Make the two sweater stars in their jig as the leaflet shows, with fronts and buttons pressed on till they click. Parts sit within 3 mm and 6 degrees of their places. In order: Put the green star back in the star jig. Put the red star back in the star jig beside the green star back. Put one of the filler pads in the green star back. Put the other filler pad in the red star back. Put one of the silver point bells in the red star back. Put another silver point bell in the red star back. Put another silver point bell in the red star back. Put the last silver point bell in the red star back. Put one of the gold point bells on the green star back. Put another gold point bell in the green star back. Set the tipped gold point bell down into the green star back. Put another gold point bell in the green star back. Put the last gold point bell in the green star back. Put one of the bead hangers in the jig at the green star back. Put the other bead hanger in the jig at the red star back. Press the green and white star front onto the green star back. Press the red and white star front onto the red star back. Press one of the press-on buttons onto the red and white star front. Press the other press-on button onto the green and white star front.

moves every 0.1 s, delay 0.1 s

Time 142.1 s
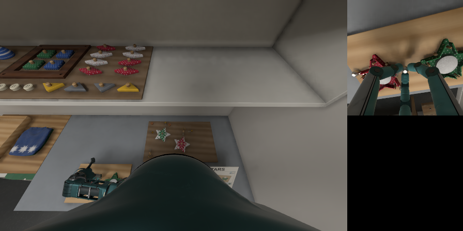C556 R376706270500600500573500432013t500485652i513508652m487507652e453634250

hold
hold
R501501501i495496497
R501501502500499500500i495496498
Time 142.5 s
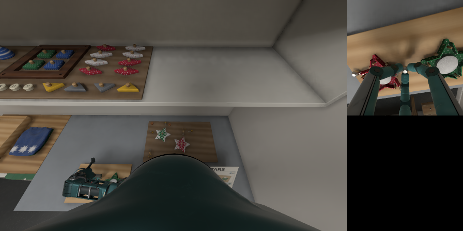C556 R376705270500600500573500432013t500485652i513507652m487507652e453635250

R500502501i495496498
R500502501i495496498
R500505500i495496497m504497498
R500508500i495496497m504497498
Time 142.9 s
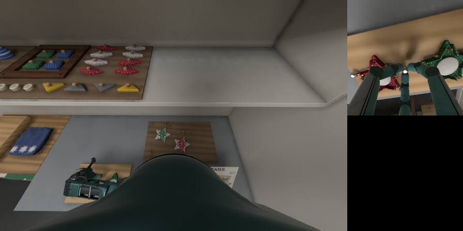C556 R376707270500600500574500432013t500485652i513508653m487507652e453634250

R500509500i495496497m504496498
R500508500i495496497m505496498
R500506500i495496497m505496498
R500504500i495496497m505496497
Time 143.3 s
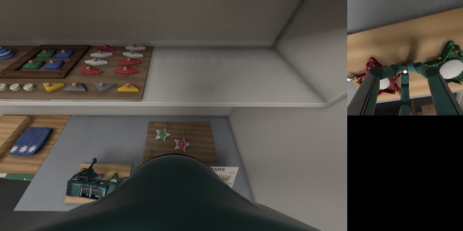C556 R376710270500600500574500432013t500485652i513507652m487507652e452634250

Ri495496497m504496497
Ri495496497m504496497
Ri495496497m504497498
Ri495496497m504496498
